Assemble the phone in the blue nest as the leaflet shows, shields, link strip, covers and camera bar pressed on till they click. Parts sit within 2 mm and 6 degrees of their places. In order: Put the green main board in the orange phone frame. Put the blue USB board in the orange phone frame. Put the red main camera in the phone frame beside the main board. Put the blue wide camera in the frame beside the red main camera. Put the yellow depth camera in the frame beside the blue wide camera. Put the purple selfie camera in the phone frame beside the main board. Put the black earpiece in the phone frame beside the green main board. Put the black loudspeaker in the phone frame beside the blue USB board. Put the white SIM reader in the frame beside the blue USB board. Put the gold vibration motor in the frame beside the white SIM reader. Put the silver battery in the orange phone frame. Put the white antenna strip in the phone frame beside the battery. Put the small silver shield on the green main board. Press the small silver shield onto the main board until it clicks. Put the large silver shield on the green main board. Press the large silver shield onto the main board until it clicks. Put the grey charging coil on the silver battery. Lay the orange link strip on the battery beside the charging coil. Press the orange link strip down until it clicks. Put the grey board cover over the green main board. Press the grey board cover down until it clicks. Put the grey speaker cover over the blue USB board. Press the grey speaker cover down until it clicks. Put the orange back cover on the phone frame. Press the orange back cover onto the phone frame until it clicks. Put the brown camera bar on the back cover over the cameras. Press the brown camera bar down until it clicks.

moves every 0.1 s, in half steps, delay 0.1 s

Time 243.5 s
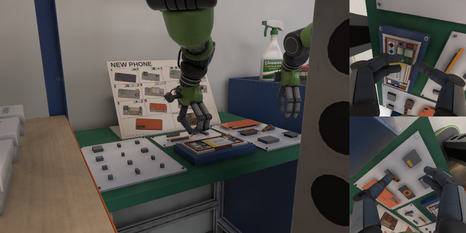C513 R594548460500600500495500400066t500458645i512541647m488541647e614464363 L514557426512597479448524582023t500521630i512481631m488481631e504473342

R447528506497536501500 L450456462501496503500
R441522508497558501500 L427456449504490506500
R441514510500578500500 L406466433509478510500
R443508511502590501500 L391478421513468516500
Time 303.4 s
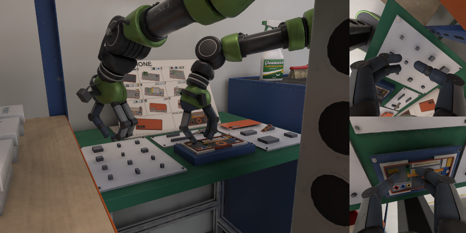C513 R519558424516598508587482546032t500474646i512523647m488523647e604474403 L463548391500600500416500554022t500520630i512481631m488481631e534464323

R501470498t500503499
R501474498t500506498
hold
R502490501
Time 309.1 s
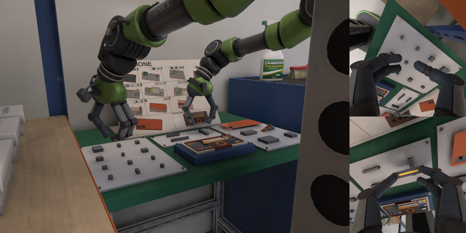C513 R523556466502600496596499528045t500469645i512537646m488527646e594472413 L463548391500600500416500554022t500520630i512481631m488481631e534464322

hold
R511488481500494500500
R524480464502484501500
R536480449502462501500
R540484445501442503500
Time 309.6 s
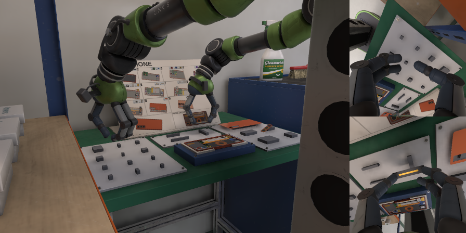C513 R524554464503600496595499531045t500469645i512537646m488527646e596473411 L463548391500600500416500554022t500520630i512481631m488481631e534464323

R539490446499422502500
R535492451499410502500
R532496454500404500500
R531498458500402500500
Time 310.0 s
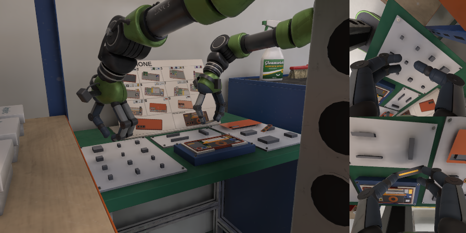C513 R530552455502600499577499564045t500469645i512537646m488527646e600473407 L463548391500600500416500554022t500520630i512481631m488481631e534464322

R529498457500402500500
R531500456500402500500
R532500454501402498500
R535500451501406498500
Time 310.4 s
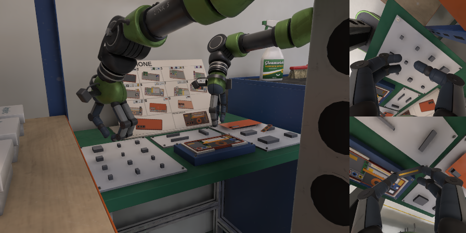C513 R534552449502600501537499593045t500469645i512537646m488527646e600473407 L463548391500600500416500554022t500520630i512481631m488481631e534464323

R540500445503416499500
R544502440504430501500
R543508441502454501500
R536514449499476497500
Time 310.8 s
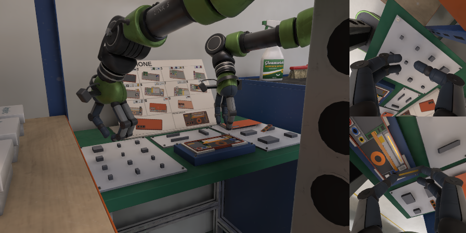C513 R541552440501600504482497598045t500469645i512537646m488527646e603473404 L463548391500600500416500554022t500520630i512481631m488481631e534464323

R525516467
R513516483498498495500
R504514495
R500510500
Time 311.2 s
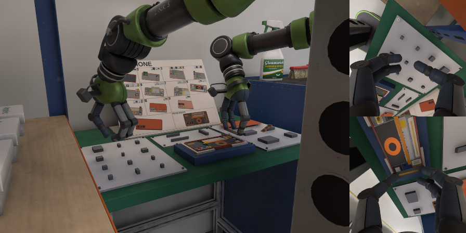C513 R546554434502600503471497596045t500469645i512537646m488527646e607473401 L463548391500600500416500554022t500520630i512481631m488481631e534464323

hold
hold
hold
R503506499499500502500
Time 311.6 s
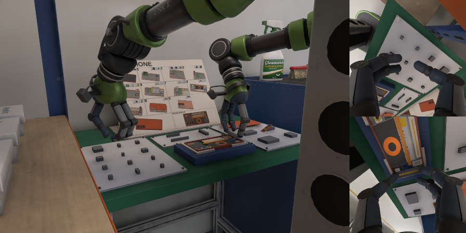C513 R546556434503600503471498596045t500469645i512537646m488527646e606473402 L463548391500600500416500554022t500520630i512481631m488481631e534464323

R503512499
R502514501
R502512501
R502508501
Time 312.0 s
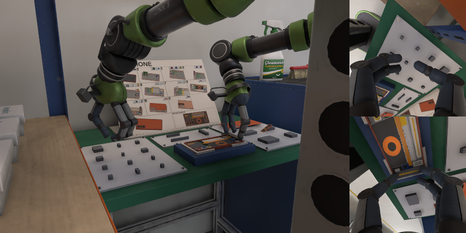C513 R546557433502600503471498596045t500469645i512537646m488527646e606473402 L463548391500600500416500554022t500520630i512481631m488481631e534464322

R501506498
hold
hold
hold
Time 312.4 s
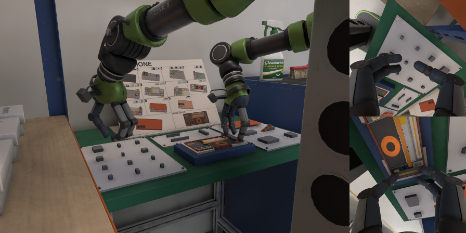C513 R546559434502600503471498596045t500469645i512537646m488527646e606473402 L463548391500600500416500554022t500520630i512481631m488481631e534464322

hold
Rt500501500i500495500m500502501
Rt500496500i500498500m500507501
Rt500493501i500501500m500510501
Rt500493500i500501500
R503500499t500493501
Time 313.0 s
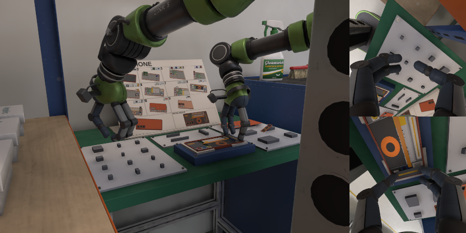C513 R546559434502600503471498596050t500467645i512536647m488532647e606473402 L463548391500600500416500554022t500520630i512481631m488481631e534464323

Rt500494500
Rt500498500
Rt500501500
R500496500
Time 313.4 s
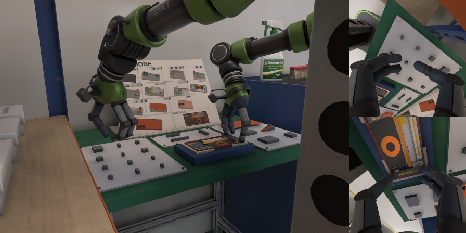C513 R546559434502600503471498596059t500461645i512537647m488536647e606473402 L463548391500600500416500554022t500520630i512481631m488481631e534464323

R500490500
R501482498
R501476498
R501474498
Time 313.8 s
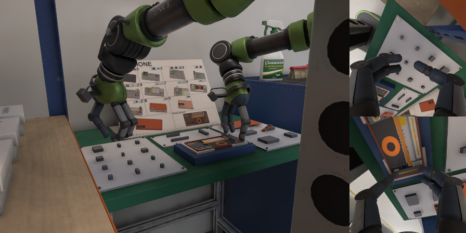C513 R546557434502600503471498596058t500462646i512537647m488536647e606473402 L463548391500600500416500554022t500520630i512481631m488481631e534464323

R500474500
R502480501
hold
R500494500
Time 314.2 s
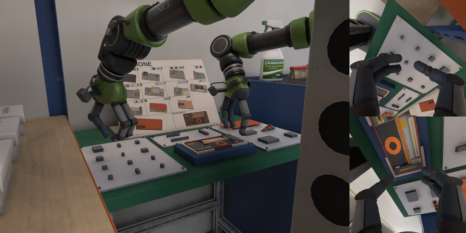C513 R546553434502600503471498596058t500462646i512537647m488536647e607473401 L463548391500600500416500554022t500520630i512481631m488481631e534464323

hold
hold
R501498498
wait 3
R496504509501500503500
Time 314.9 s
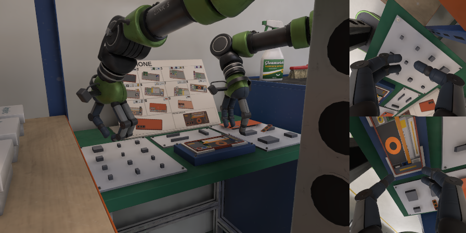C513 R546553434502600503471498596058t500462646i512537647m488536647e607473401 L463548391500600500416500554022t500520630i512481631m488481631e534464323

R492506521507500505500
R489510530512500507500
R486510531516500508500
R485510533514498509500
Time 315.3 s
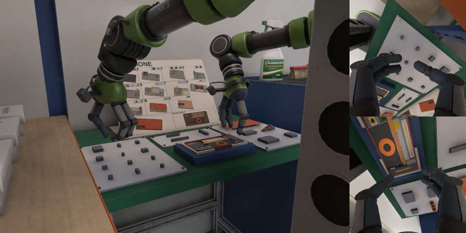C513 R545554437500600506471494596058t500462646i512537647m488536647e607473401 L463548391500600500416500554022t500520630i512481631m488481631e534464322

R485510533512498509500
R490514526
R497516514
R500516504
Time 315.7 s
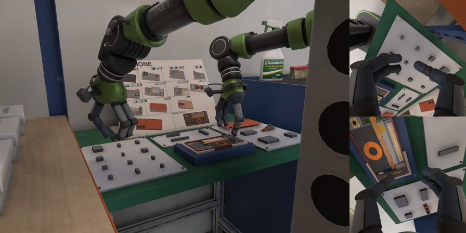C513 R542556442496599512471487595058t500462646i512537647m488536647e606473402 L463548391500600500416500554022t500520630i512481631m488481631e534464322

R500514500
hold
hold
hold
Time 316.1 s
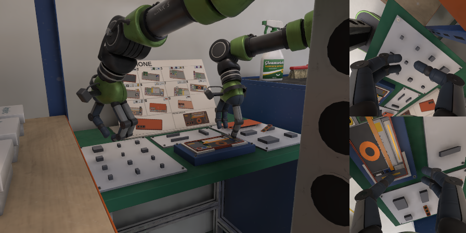C513 R542558442496599512471487595057t500463645i512537647m488536647e605473402 L463548391500600500416500554022t500520630i512481631m488481631e534464323

R497504501t500499500
R497504501502498501500
hold
R499508502t500499501
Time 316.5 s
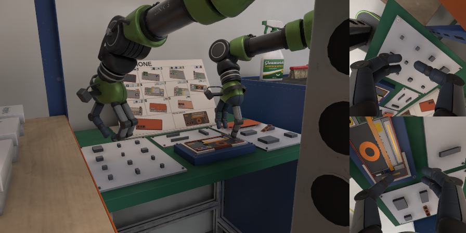C513 R542558442496599512470487595057t500462645i512537647m488536647e604473403 L463548391500600500416500554022t500520630i512481631m488481631e534464323

R500514500
R500520500
R500524500t500499501
hold
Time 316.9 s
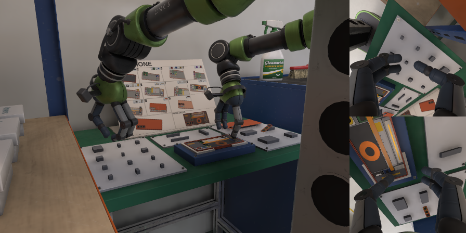C513 R542558442496599511470488595057t500463645i512537647m488536647e604473403 L464548391500600500416500554022t500520630i512481631m488481631e534464323

hold
R499514502
R499504502t500497502 L499500502
R499496502
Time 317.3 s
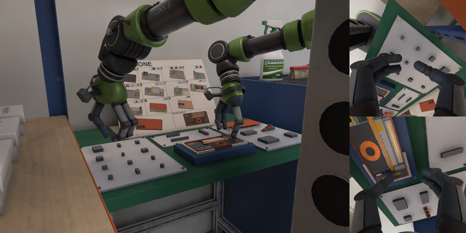C513 R542558442496599510469489595057t500463645i512537647m488536647e603473404 L464548391500600500416500554022t500520630i512481631m488481631e534464323

R500488500
R501478498
R501470498
R501468498t500501499
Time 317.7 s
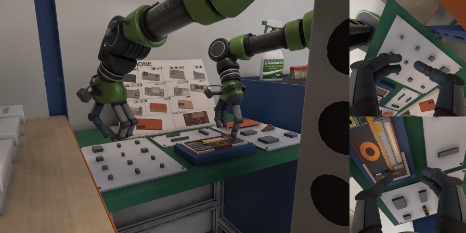C513 R542556443496599512470487594059t500460646i512537647m488536647e604474403 L463548391500600500416500554022t500520630i512481631m488481631e534464322

R501474498t500502499
hold
R502492501
hold
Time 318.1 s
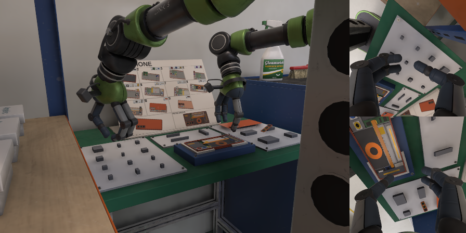C513 R542552443495599513470486594058t500462646i512537647m488536647e606473402 L463548391500600500416500554022t500520630i512481631m488481631e534464322

hold
hold
R511504517t500498500i500502500m500503500
R519506539
R535508571500496500500
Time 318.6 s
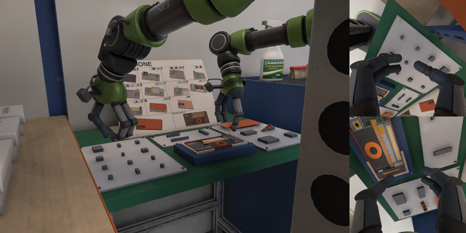C513 R542552443495599513470486594058t500462645i512537647m488537647e606473402 L463548391500600500416500554022t500520630i512481631m488481631e534464322

R545506596500492500500
R555502617501486503500
R561500628505480504500
R565498633506478502500
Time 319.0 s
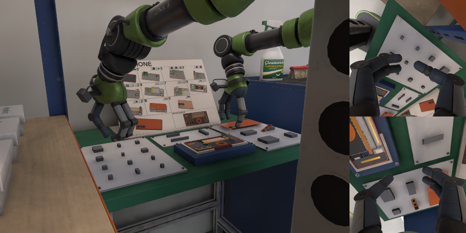C513 R549553457494599512467486593061t500460645i512538647m488539647e602473405 L463548391500600500416500554022t500520630i512481631m488481631e534464322

R567498634505480498500
R560498625498484493500
R553498610492490488500
R539500585483494487500
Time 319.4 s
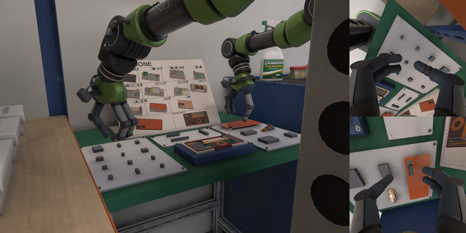C513 R559553479492599513456485589061t500460645i512538647m488539647e597472415 L463548391500600500416500554022t500520630i512481631m488481631e534464322

R525504559480498486500
R513506533485500490500
R506508513
R504508501
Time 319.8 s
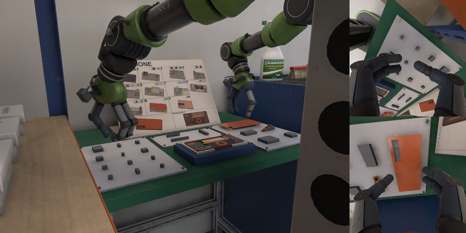C513 R564554490498600503454497589061t500460645i512538647m488539647e591468430 L463548391500600500416500554022t500520630i512481631m488481631e534464322

R501506498
R501504498500500500500
hold
hold
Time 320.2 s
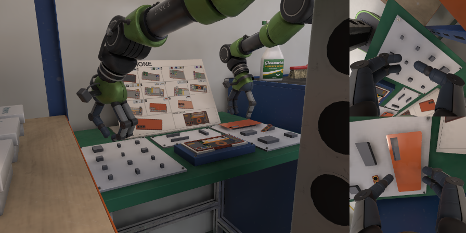C513 R565555491499600502454498589061t500460645i512538647m488539647e590468432 L463548391500600500416500554022t500520630i512481631m488481631e534464322

hold
hold
hold
hold
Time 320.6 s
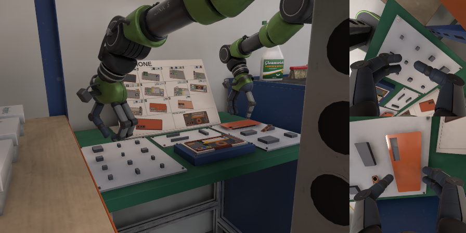C513 R564556491499600501454498589061t500460645i512538647m488539647e590468433 L463548391500600500416500554022t500520630i512481631m488481631e534464322

hold
hold
R501498496
hold
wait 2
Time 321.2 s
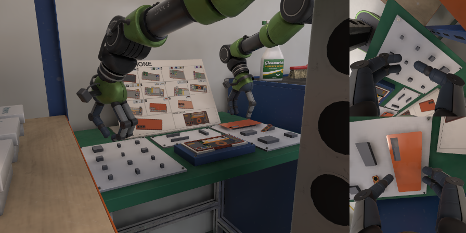C513 R565556490499600501454498589061t500460645i512538647m488539647e590468432 L463548391500600500416500554022t500520630i512481631m488481631e534464322

hold
R501516498
R501534498
R501540498
R501534498500502500500
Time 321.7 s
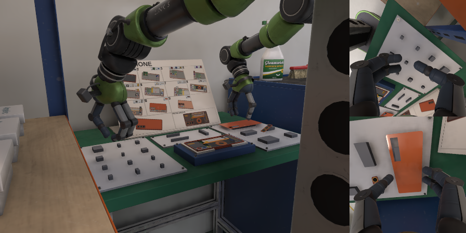C513 R565558490499600501454498589061t500460645i512538647m488539647e590467433 L463548391500600500416500554022t500520630i512481631m488481631e534464322

R501524498
R501516498
R501510498500500500500
hold
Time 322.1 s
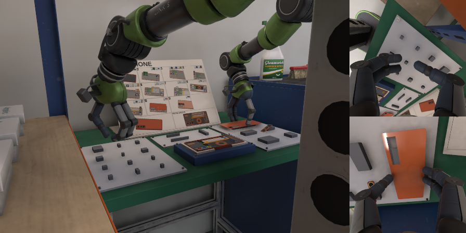C513 R565563490499600501454499589062t500460645i512538647m488539647e589466436 L463548391500600500416500554022t500520630i512481631m488481631e534464322

R501504498i500501500
hold
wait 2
R501502498t500505500i500495500m500495500
hold
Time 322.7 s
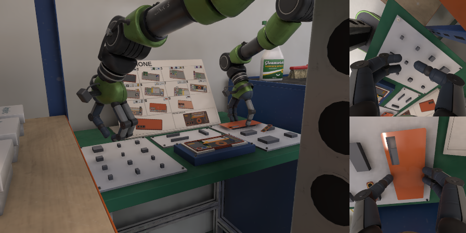C513 R564563490499600502454498589060t500461646i512538646m488538647e589466436 L463548391500600500416500554022t500520630i512481631m488481631e534464322

hold
Rt500505500i500495500m500495500
Rt500505500i500500501m500495500
R501502496m500499500
Rt500503500i500497500m500498500
Rt500505499i500495499m500496499
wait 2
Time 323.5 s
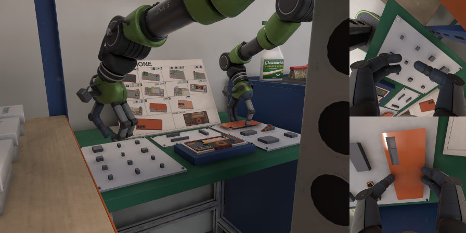C513 R564563490499600501454499589054t500464645i512536647m488536646e589466436 L463548391500600500416500554022t500520630i512481631m488481631e534464322

Rm500496500
hold
R503500497
R503496497
R503488497
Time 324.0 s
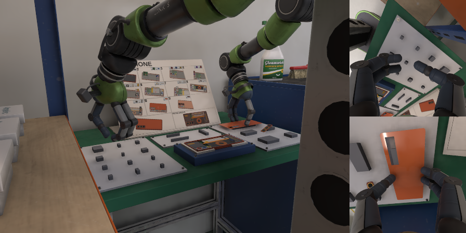C513 R564563490499600501454499589053t500465645i512535646m488535646e589466436 L463548391500600500416500554022t500520630i512481631m488481631e534464322

R501480498
R501472498
R501466498
R501468498
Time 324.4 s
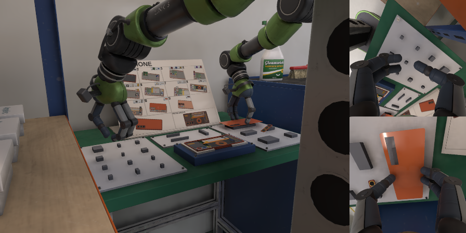C513 R565561490499600501454499589053t500465645i512535646m488535646e589467435 L463548391500600500416500554022t500520630i512481631m488481631e534464322

R501472498
R501482498
R501490498
hold
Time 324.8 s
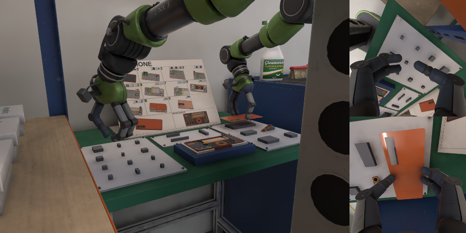C513 R565556490499600501454499589053t500465645i512535646m488535646e590468432 L463548391500600500416500554022t500520630i512481631m488481631e534464322

hold
R493482485512500507500
R485466465523500513500
R468456430526500516500
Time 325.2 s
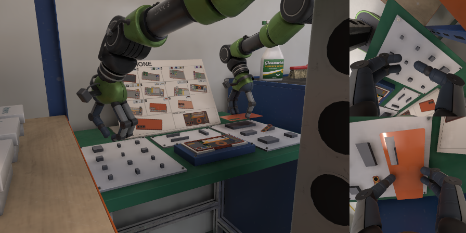C513 R564555490499600502454497589053t500465645i512535646m488535646e591468431 L463548391500600500416500554022t500520630i512481631m488481631e534464322

R451458398520500514500
R435470371511500511500
R424484356504500508500
R419496350496498505500
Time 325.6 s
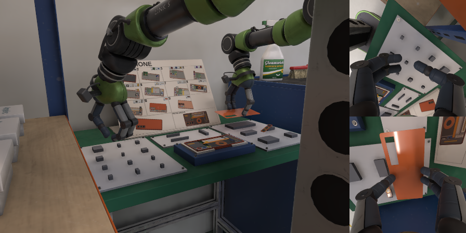C513 R557549477491599515455483588053t500465645i512535646m488535646e598473412 L464548391500600500416500554022t500520630i512481631m488481631e534464322

R416504347489498502500
R416510347486498497500
R418514348484500492500
R424518361485500488500
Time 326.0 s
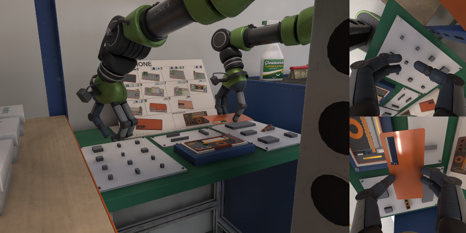C513 R543549452490599512455485588053t500465645i512535646m488535647e603473404 L463548391500600500416500554022t500520630i512481631m488481631e534464322

R433522377486500486500
R447524403488500487500
R461524428491500490500
R476522457494500493500
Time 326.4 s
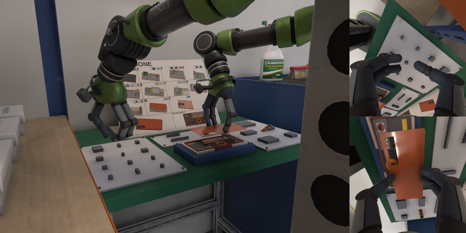C513 R533551433497600506454494589053t500465645i512535646m488535647e599473406 L463548391500600500416500554022t500520630i512481631m488481631e534464322

R491520479
R496514492
R501510498
hold
